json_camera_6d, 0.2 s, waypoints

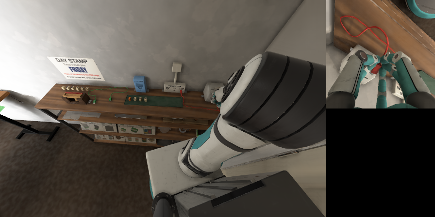R 362 -43 722, 9 32 94, -91 -35 21, 12, tips 0 -13 143, 10 -4 142, 6 9 142, -6 17 144, -14 -10 144. Base. Camera 683, 0 -57 -82
{"arm": {"position": [0.362, -0.043, 0.722], "rotation": [-0.397, 0.879, -0.263, -0.913, -0.350, 0.208], "gripper": 0.012, "thumb": [0.000, -0.013, 0.143], "index": [0.010, -0.004, 0.142], "middle": [0.006, 0.009, 0.142], "ring": [-0.006, 0.017, 0.144], "little": [-0.014, -0.010, 0.144]}, "base": [0.000, 0.000, 0.000]}

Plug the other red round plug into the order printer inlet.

{"arm": {"position": [0.374, -0.034, 0.769], "rotation": [-0.436, 0.855, -0.281, -0.895, -0.378, 0.236], "gripper": 0.000, "thumb": [0.000, -0.011, 0.142], "index": [0.008, -0.003, 0.140], "middle": [0.005, 0.007, 0.141], "ring": [-0.005, 0.008, 0.141], "little": [-0.009, -0.002, 0.141]}, "base": [0.000, 0.000, 0.000]}
